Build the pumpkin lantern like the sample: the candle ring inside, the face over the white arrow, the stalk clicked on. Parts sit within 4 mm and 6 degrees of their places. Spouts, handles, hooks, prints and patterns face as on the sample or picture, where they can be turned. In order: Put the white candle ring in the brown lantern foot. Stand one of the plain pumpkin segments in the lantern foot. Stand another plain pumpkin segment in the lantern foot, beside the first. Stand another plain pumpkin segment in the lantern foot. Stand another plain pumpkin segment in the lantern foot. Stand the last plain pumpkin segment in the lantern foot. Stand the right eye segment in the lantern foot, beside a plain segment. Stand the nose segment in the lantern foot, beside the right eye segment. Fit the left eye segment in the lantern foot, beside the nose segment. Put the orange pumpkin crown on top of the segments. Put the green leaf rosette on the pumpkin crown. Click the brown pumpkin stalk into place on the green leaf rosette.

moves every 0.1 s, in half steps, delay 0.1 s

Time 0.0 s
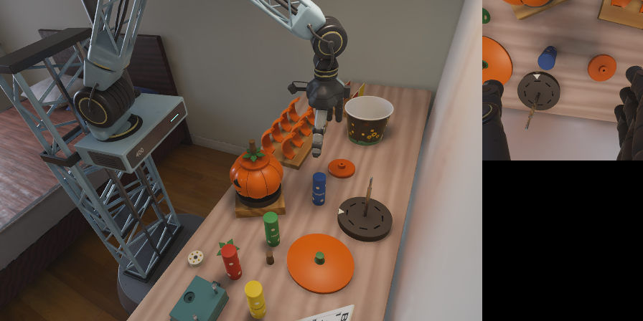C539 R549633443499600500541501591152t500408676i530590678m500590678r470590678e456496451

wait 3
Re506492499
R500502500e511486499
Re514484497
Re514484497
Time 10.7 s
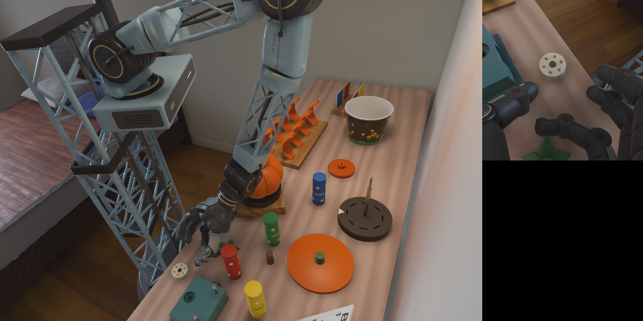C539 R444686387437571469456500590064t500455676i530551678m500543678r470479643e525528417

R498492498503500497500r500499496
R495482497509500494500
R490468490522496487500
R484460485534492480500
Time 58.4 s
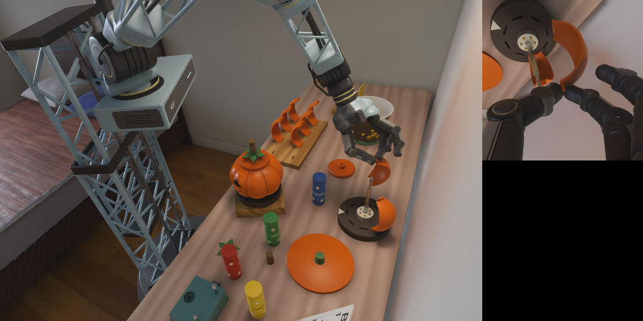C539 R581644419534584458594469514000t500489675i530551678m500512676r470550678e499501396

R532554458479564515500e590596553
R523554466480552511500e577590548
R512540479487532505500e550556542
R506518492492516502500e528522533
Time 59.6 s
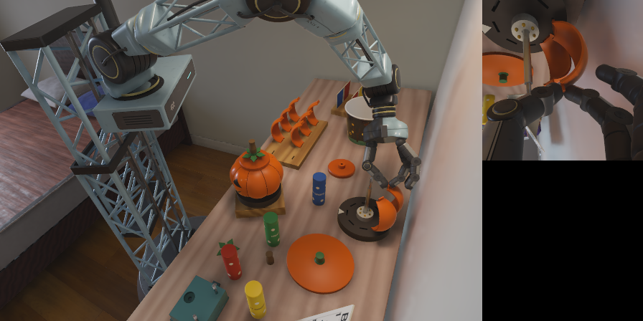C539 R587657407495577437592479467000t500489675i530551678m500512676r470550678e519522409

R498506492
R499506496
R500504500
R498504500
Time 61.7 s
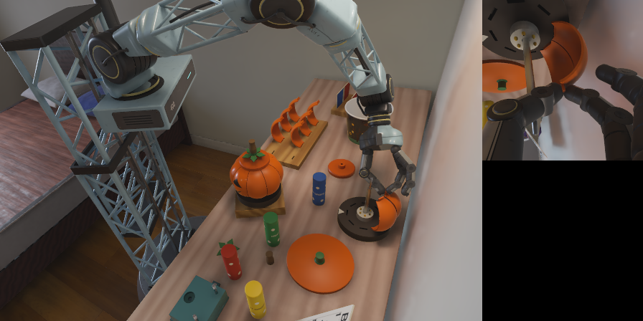C539 R586663407497576435591476468000t500489675i530551678m500512676r470550678e521525410

Rm500506499
Rm500506499
Rt500501499m500508500
Rt500500499m500505501
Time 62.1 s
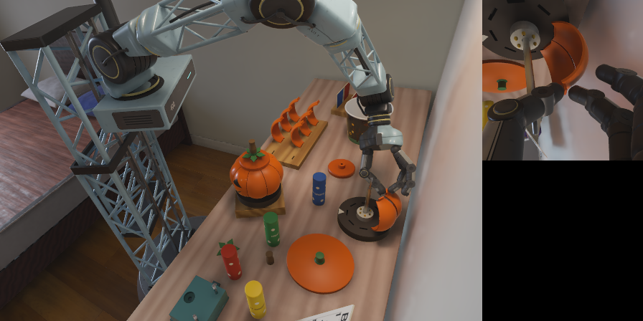C539 R586663407497576435591476468006t500490675i530551678m500519674r470550678e521525410

hold
Rt500499500
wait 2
R500488500
R500476500
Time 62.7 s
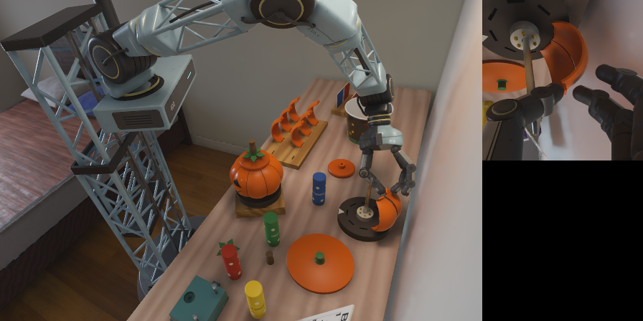C539 R586663407497576435591476468011t500489674i530551678m500524675r470550678e521525410

R498458502500502500500
R496450509500506500500m500500501
R489462533502522498500m500499502
R482482557501538496500
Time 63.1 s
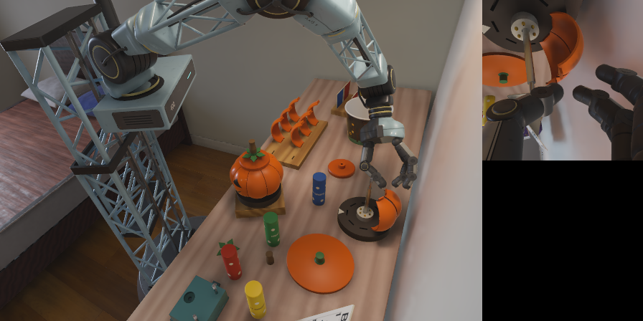C539 R586655408496576435591475466011t500489675i530551678m500524676r470550678e519520410

R475496579500554492500
R468500595498562484500m500499501
R464500603497564476500
R462500605493562471500
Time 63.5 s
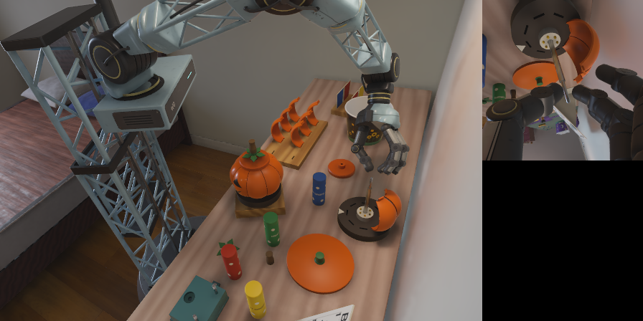C539 R580653423480577440571469437010t500489675i530551678m500523677r470550678e523521417

R464500603491560467500e514482552
R463500599490556463500
R466498594487552460500
R465500588485548460500
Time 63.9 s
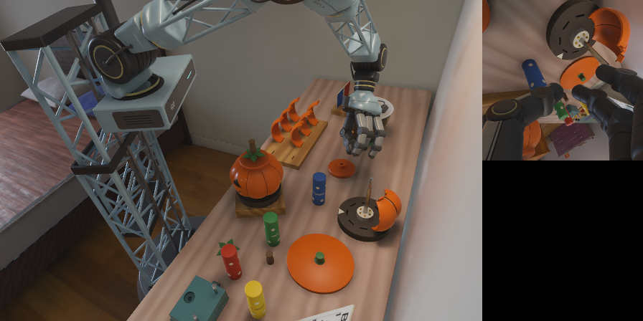C539 R572653445474580445528452417010t500489675i530551678m500523678r470550678e526518428

R468500587484546458500
R468500587484544456500
R466500586482544457500
R468500583480544457500
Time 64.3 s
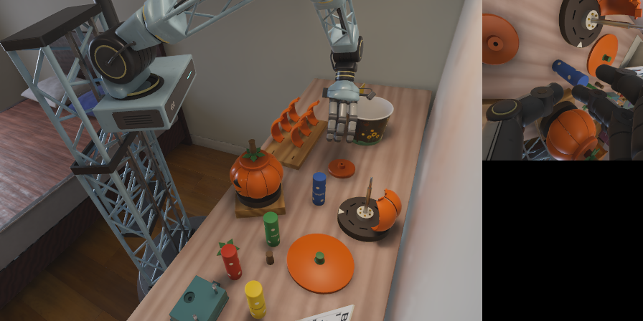C539 R565653464480580444483441421010t500489675i530551678m500523678r470550678e528513442

R468500585480542457500
R466502588480544457500
R465500592480546457500
R466500596478548458500
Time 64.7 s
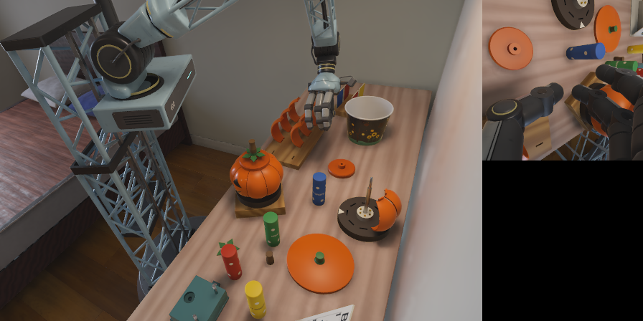C539 R558653482486577437441443443010t500489675i530551678m500523678r470550678e529511461

R465502600476552458500
R462502605475556461500
R464502604478556466500
R464500604479558472500
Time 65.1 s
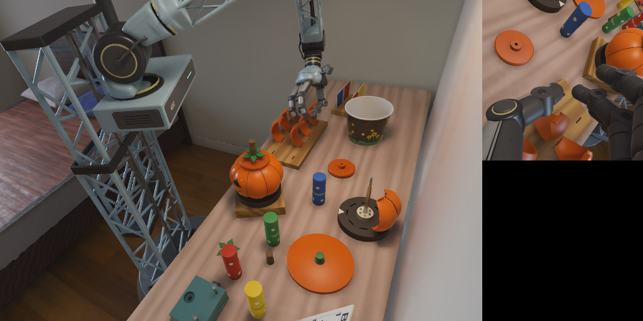C539 R551653503484570430411459480010t500489675i530551678m500523678r470550678e530515485

R465500600483562477500e501548567
R467506600486562483500e504554552
R469518591490560490500
R474528576493554495500
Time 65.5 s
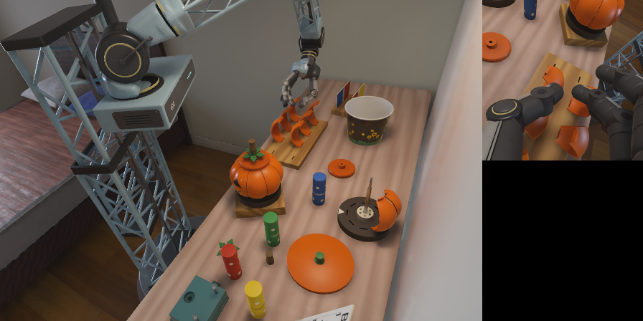C539 R543654525465565432406477526010t500489675i530551678m500523678r470550678e530525501

R484530549496536499500
R493524524498520502500
R497512507
R500504500502502500500
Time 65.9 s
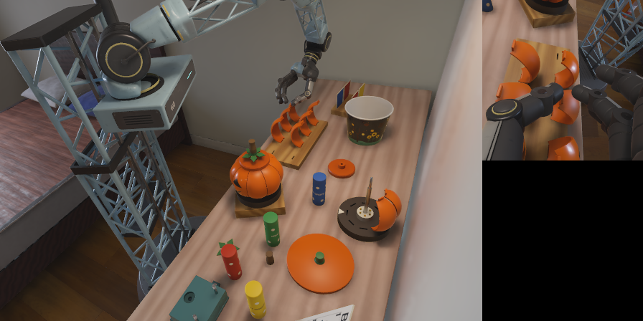C539 R539659538448562441417480552010t500489675i530551678m500523678r470550678e531536506

hold
hold
R502510498502500500500
R503520497
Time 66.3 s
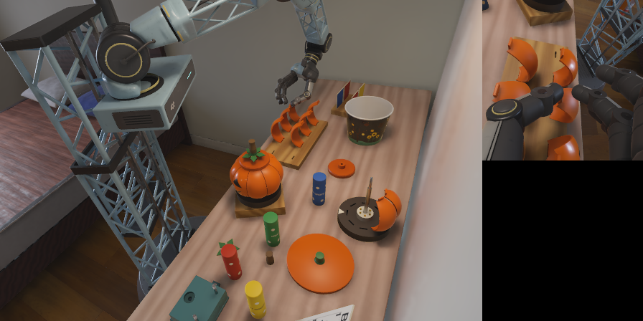C539 R539660538448563442417480553010t500489675i530551678m500523678r470550678e531536505

R503522497502500500500
R502518500
R500512500
R500508500
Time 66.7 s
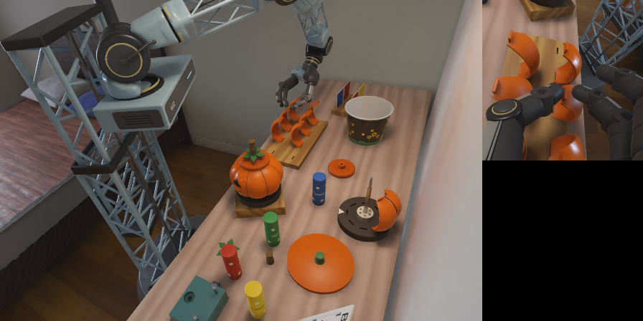C539 R539664538448564443417480553010t500489675i530551678m500523678r470550678e532539505

R500504500
hold
hold
Rm500494501
Rm500488497
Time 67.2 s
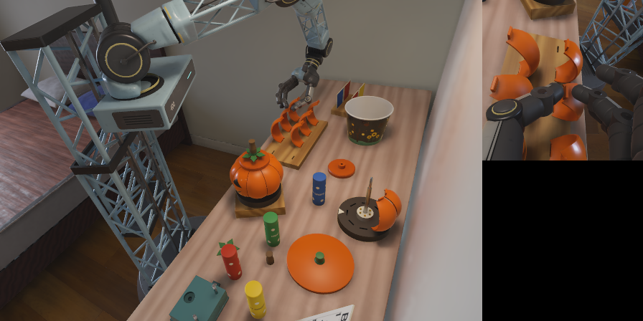C539 R539665538448564443417480553010t500489675i530551678m500523678r470550678e532540505

Rm500487496
Rm500487495
Rt500501501m500487495
Rt500503500m500487494
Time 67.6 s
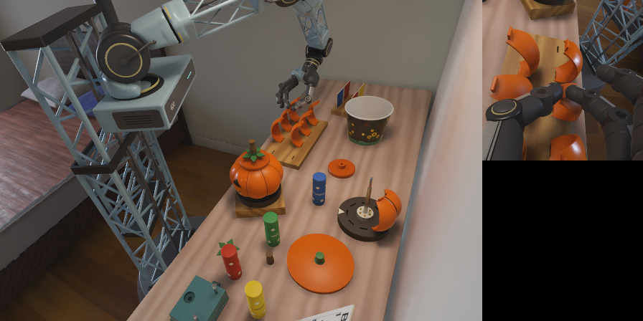C539 R539665538448564443417480553001t500488675i530551678m500513676r470550678e532540505

Rt500505500m500487494
Rt500507498m500487494
Rt500509497
Rt500509496
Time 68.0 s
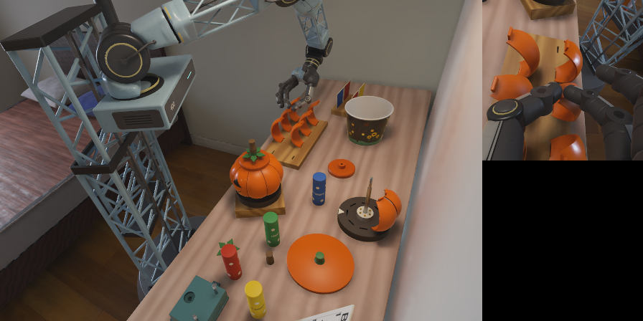C539 R539665538448564443417480553000t500488676i530551678m500511676r470550678e532540505

hold
hold
R500494498
R500484498
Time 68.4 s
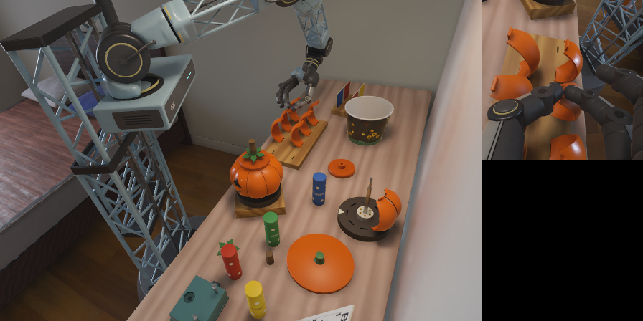C539 R539665538448564443417480553000t500489676i530551678m500511676r470550678e532540505

R500472498
R500468500
R500470500
R500478500
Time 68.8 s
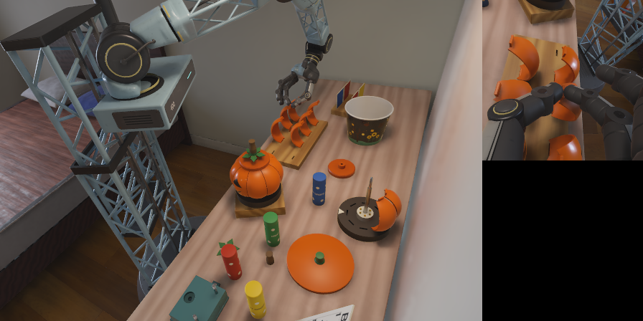C539 R539660538448564443417480552000t500489676i530551678m500511676r470550678e532536504

R500488498
hold
hold
R500500500
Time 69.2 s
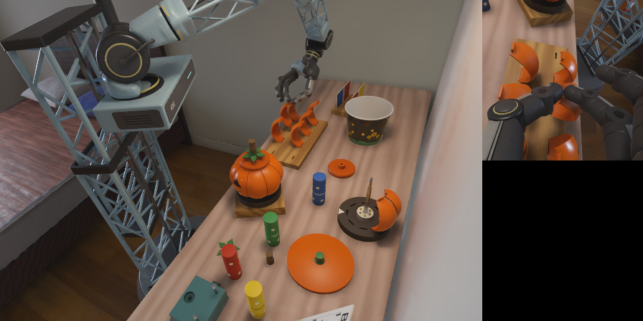C539 R539657537448564443417480553000t500489676i530551678m500511676r470550678e531533504

R500498500
R500492500
R500480500
R500454498
R499428496
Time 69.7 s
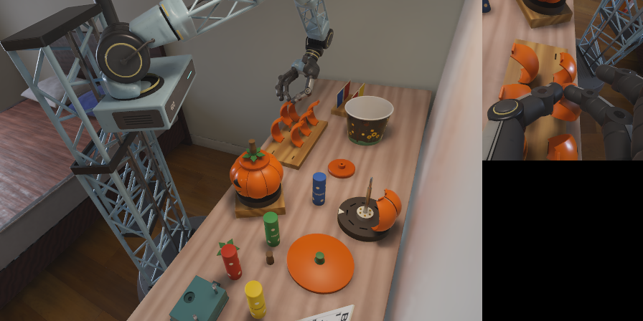C539 R539655538448564443417480553000t500489676i530551678m500511676r470550678e531532503

R502408481502494498500
R504400462501484494500
R510402434500474490500
R511410413501466487500
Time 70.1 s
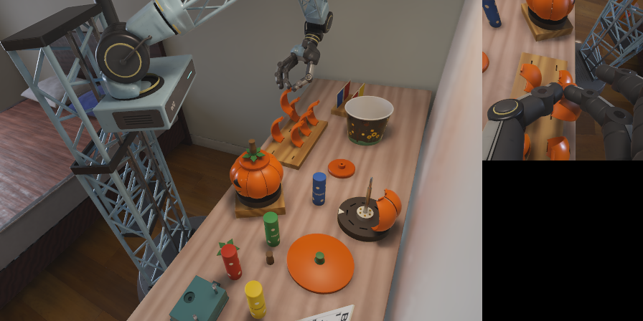C539 R540637534453566441414481548000t500489676i530551678m500511676r470550678e527516499

R514426398499460488500
R515442386497454486500
R517464377493452487500
R519484375491452490500
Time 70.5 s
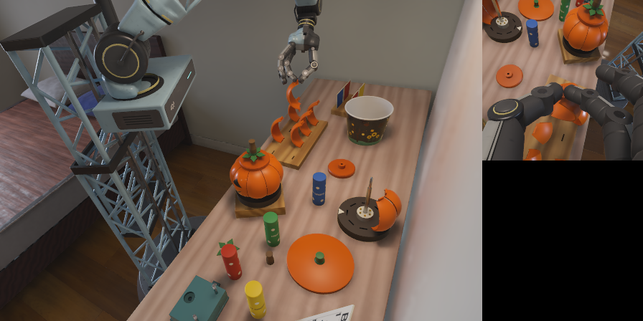C539 R543621512478569431403490522000t500489676i530551678m500511676r470550678e517493488

R518498373490452492500e469450454
R519502375490454494500
R519502375491456496500
R518500373489456498500
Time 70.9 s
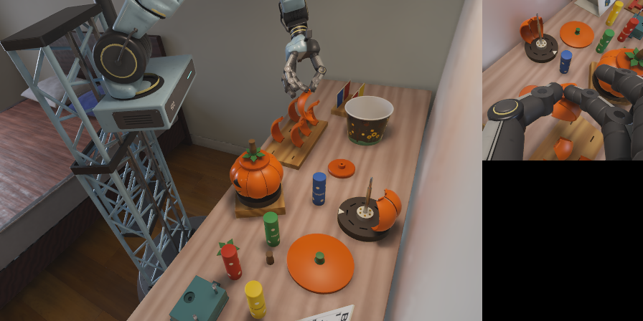C539 R548619486507565424401497488000t500489676i530551678m500511676r470550678e509480478

R518502373490458500500
R520502372490458502500
R521506374493460504500
R521516376493460506500e485488432
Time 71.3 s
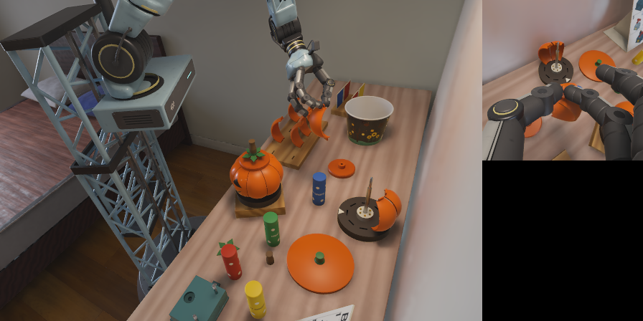C539 R553619459530560426409495459000t500489676i530551678m500511676r470550678e503473468

R525534382495460507500e502506426
R528558389495460507500e522528423
R530574397497462507500e533546419
R531582403498462509500e533556411
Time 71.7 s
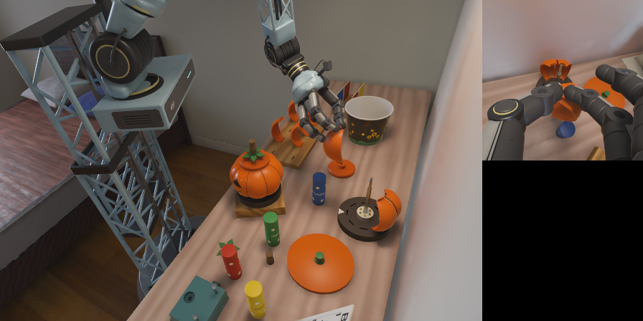C539 R558626434547559435425488435000t500489676i530551678m500511676r470550678e503474453

R529584403500462508500
R529584403499460506500
R530582407499462506500
R527578412499464506500
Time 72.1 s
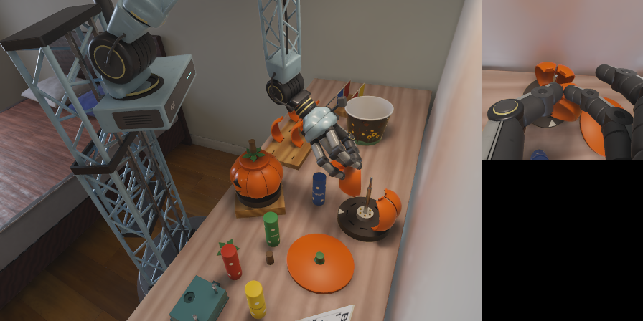C539 R565643414560561448446483418000t500489676i530551678m500511676r470550678e509486434

R521562428501470504500
R512538454500480500500
R506518480500490500500
R503510493500496500500
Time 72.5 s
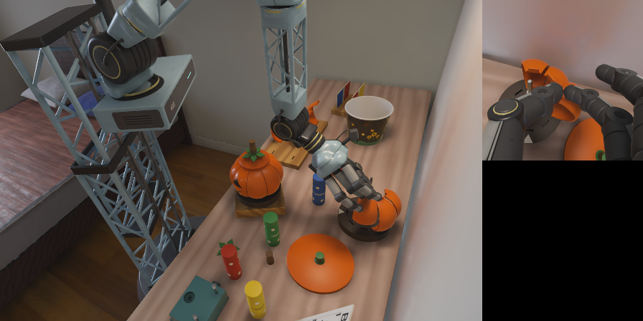C539 R569655399567563461464481408000t500489676i530551678m500511676r470550678e510497417

hold
hold
hold
hold
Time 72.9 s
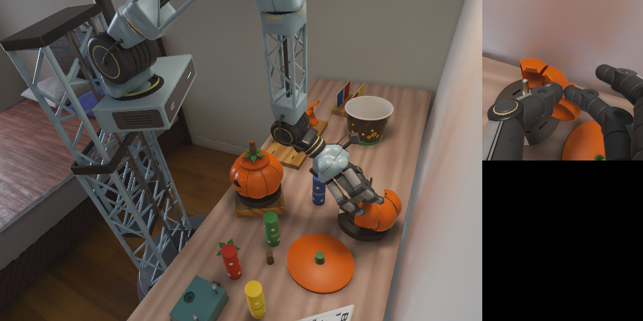C539 R570657398568563462466481408000t500489676i530551678m500511676r470550678e510498415

R500504502
R501508504
R501508504
R500508502
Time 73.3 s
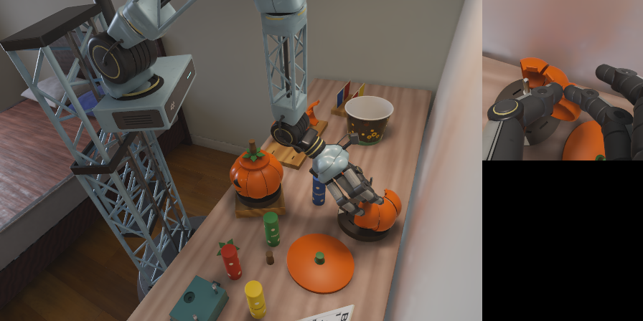C539 R570657399568563462466481408000t500489676i530551678m500511676r470550678e510499415

R500508500
R500508500
R500506500
R500506500
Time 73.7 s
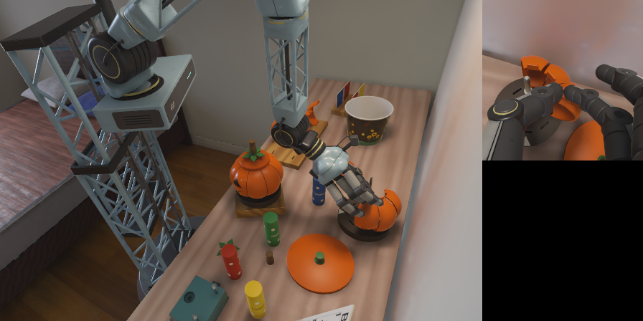C539 R570659399568563462466481408000t500489676i530551678m500511676r470550678e511500415

R500504500
hold
hold
R500504502498500500500
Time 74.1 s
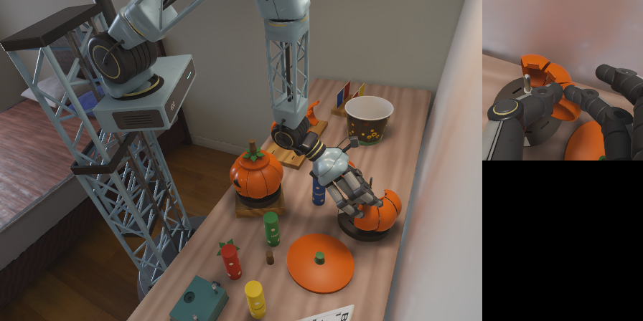C539 R570660399568563462466481408000t500489676i530551678m500511676r470550678e512501414

R501510504497500503500
R501512506497500503500
R501512506497500503500
R501510504
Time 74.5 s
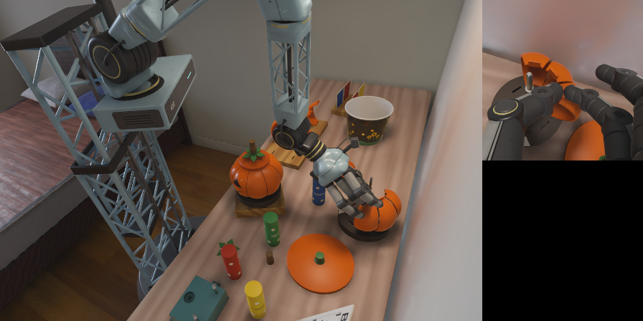C539 R570662400567563461466479408000t500489676i530551678m500511676r470550678e513503416

R500506502
hold
R500500500
hold
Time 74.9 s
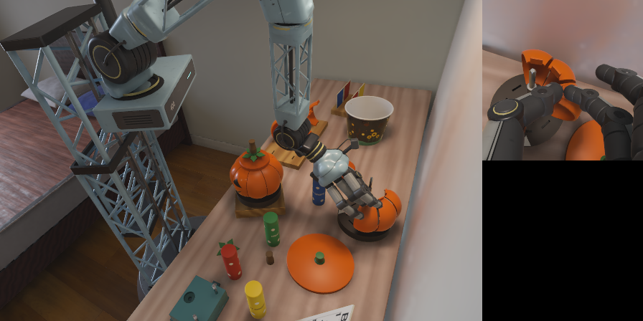C539 R570663400566564460467478408000t500489676i530551678m500511676r470550678e515504417

hold
Rt500501499m500506499
Rt500501498
Rt500502498m500506499
Rt500501498m500506499
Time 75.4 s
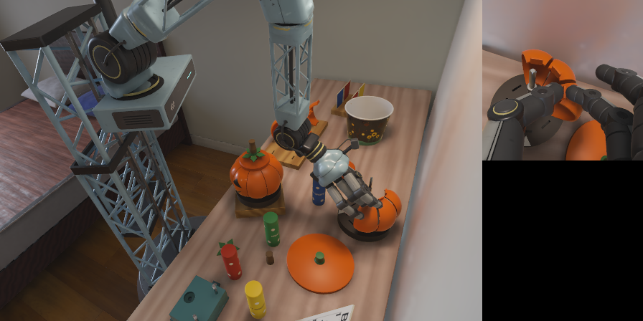C539 R570663400566564460467478408002t500489675i530551678m500514676r470550678e515504417

Rt500500499m500508500
Rt500499501m500506501
Rm500503501
Rm500500501
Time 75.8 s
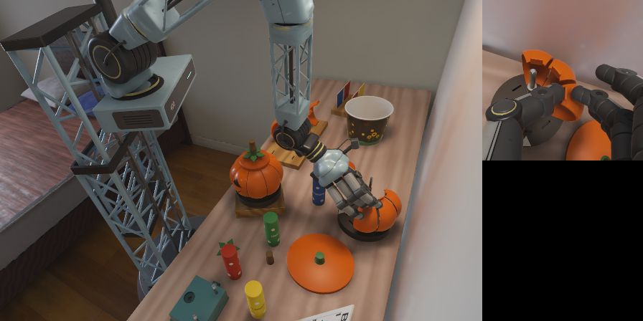C539 R570663400566564461467478408010t500490674i530551678m500523675r470550678e515504417

hold
Rm500499501
hold
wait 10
R500490500
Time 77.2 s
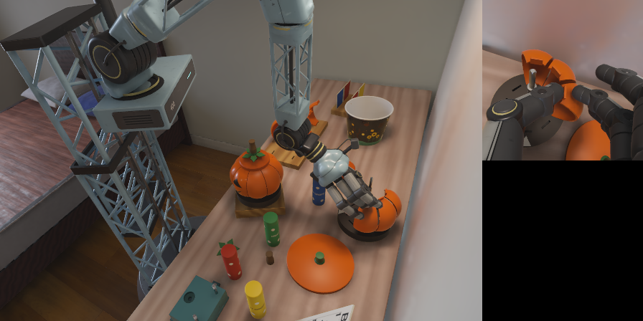C539 R570663400566564461467478408010t500489675i530551678m500523676r470550678e515504417

R500478500
R498460502498498502500
R497450507499494504500m500500501
R496458519496482509500
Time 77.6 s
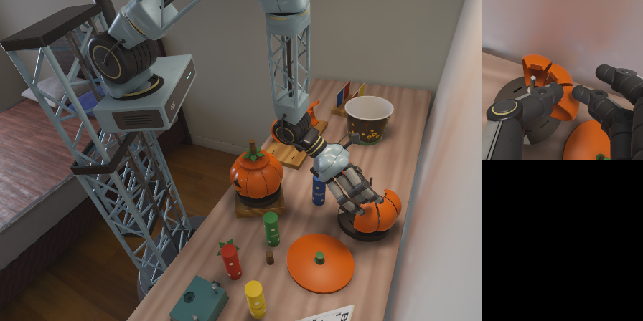C539 R570657400566564461468477408010t500489675i530551678m500523677r470550678e512499418

R491478533491466514500
R486492548488448519500
R485498559484436520500
R483498561483430516500
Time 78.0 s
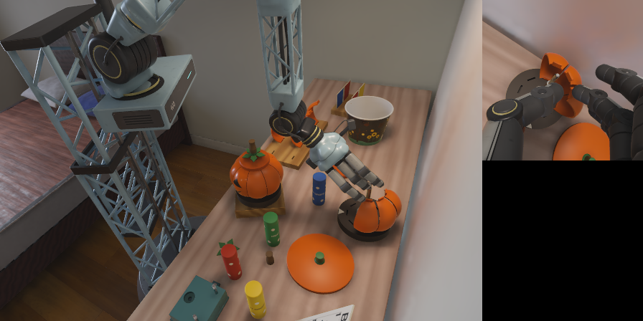C539 R568653409568569476498468405010t500489675i530551678m500523677r470550678e507491421

R484500563483428514500m500500501
R484500563481428508500
R484500563480428502500
R482500564479428499500m500499500
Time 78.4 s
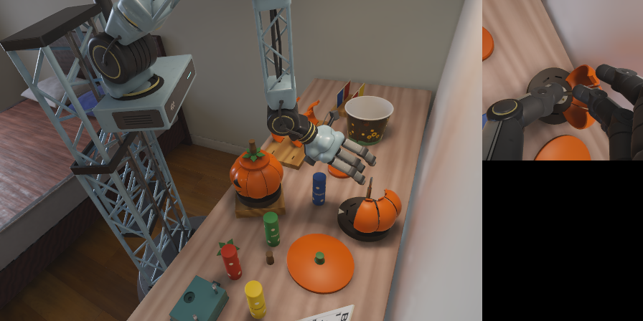C539 R565653423568573501547457423011t500489675i530551678m500523678r470550678e504487420

R484500563478428495500e499502496
R484500565479428490500e506506501
R484502567478430486500e512508506
R484502565476432485500
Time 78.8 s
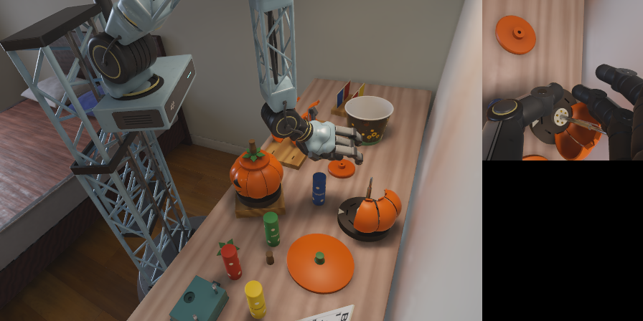C539 R561653437565573523575445464010t500489675i530551678m500523678r470550678e504487420

R484500565475432481500
R484500567475434479500
R484500565474436477500
R484502565474436475500
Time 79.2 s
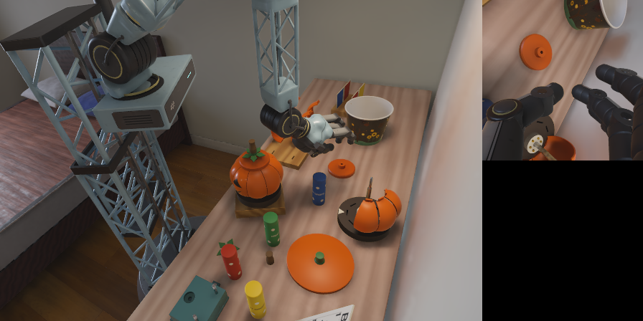C539 R558653449560570539574433508010t500489675i530551678m500523678r470550678e508488425

R484500567473438473500
R484500567471438474500
R484500567471438472500
R486500567471438470500
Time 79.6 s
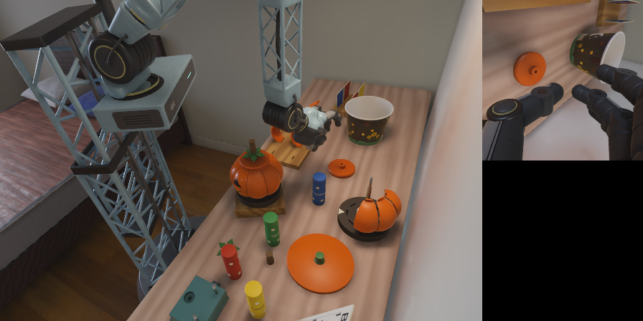C539 R554653465550569552541428556010t500489675i530551678m500523678r470550678e512489434

R484500565471440470500
R484500565471440472500
R484500567473438471500
R486500567473438469500
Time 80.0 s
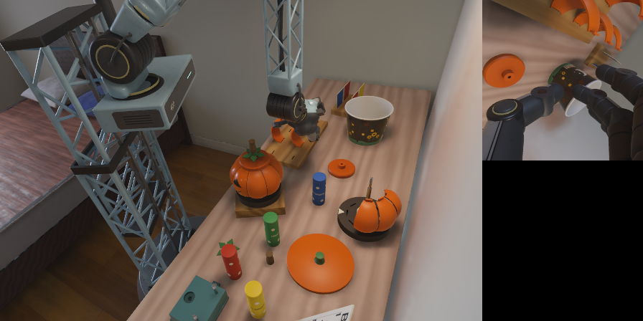C539 R551653480541571558494439579010t500489675i530551678m500523678r470550678e515489446

R486500567473438469500
R484498567475436469500
R484500567477436470500e498492572
R485514563480440474500
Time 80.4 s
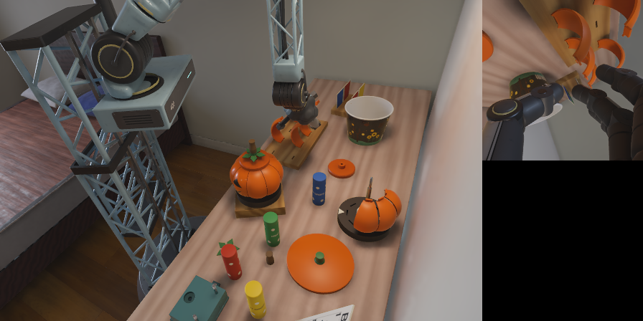C539 R547653494529574560445462574010t500489675i530551678m500523678r470550678e515487460

R488528556485448477500
R492530537490464484500
R496522517494482491500
R497512507497492497500
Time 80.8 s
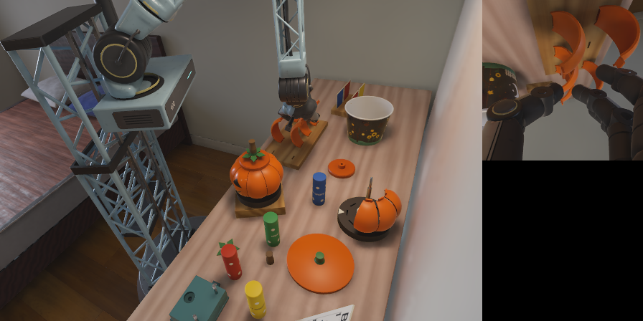C539 R545658504520577560419479554010t500489675i530551678m500523678r470550678e517490472

R498504502500498498500
hold
hold
hold
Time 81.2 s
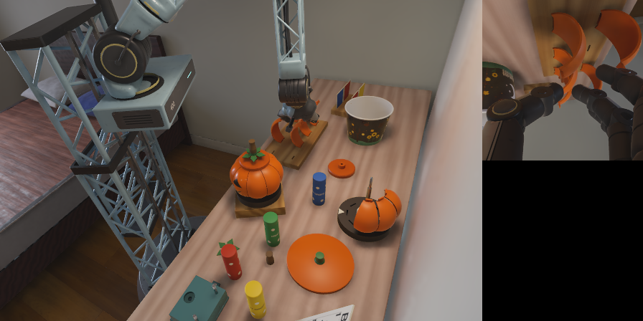C539 R545659505520577560417480553010t500489675i530551678m500523678r470550678e518491473

hold
R502510498
R501518496
R501520496
R500518498
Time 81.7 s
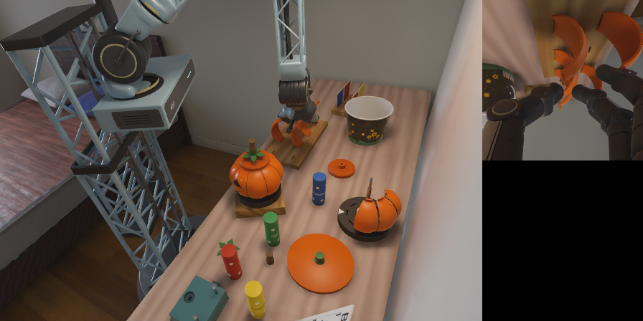C539 R545661504520577560417480553010t500489675i530551678m500523678r470550678e519493473

R500512498
R500508500
R500504500
hold
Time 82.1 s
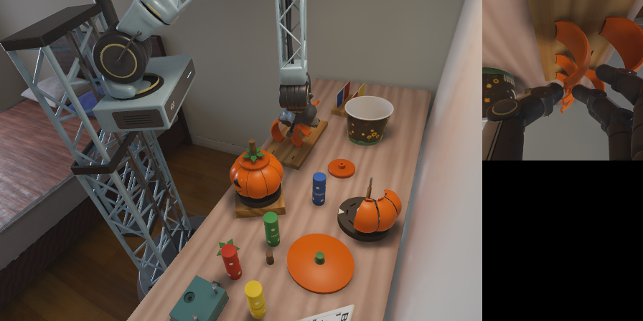C539 R545664504520577560418480553010t500489675i530551678m500523678r470550678e521495473

hold
Rm500488496
hold
Rm500488497
